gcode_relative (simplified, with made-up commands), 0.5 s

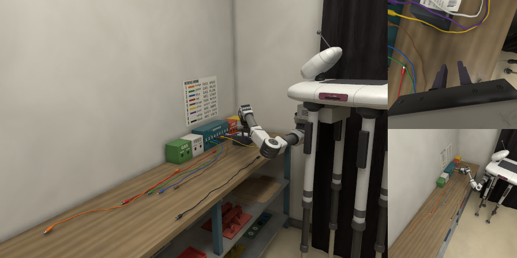R 583 152 117, 30 -30 -91, -70 -71 0, 26. Base. Camera -655 1452 668, 79 -56 -26, -59 -80 -7

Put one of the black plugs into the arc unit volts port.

G91 G1 X-95.9 Y35.6 Z-6.0 A0.3 B-0.4 C-20.4 S25.7
